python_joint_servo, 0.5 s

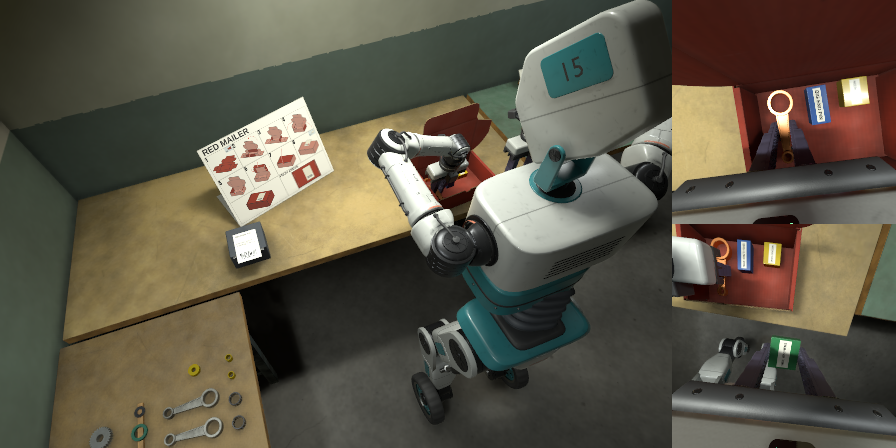R joints 123 49 -119 131 -76 75 -105, 330 -190 952, 0 -1 -100, 0 -100 1, 50. L joints 98 4 -119 90 -94 61 -91, 474 -9 820, 21 1 -98, 4 -100 0, 21. Torso joints 354. Base. Camera -308 573 1895, 58 -15 -80, -34 -94 -7
right.servo_j([2.145, 0.857, -2.078, 2.294, -1.323, 1.302, -1.831])
right.gripper.move(0.050)
left.servo_j([1.709, 0.078, -2.076, 1.562, -1.646, 1.072, -1.581])
left.gripper.move(0.021)
torso.move(0.354)
base.move(0.000, 0.000, 0.000)

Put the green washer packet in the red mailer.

right.gripper.move(0.045)
left.gripper.move(0.033)
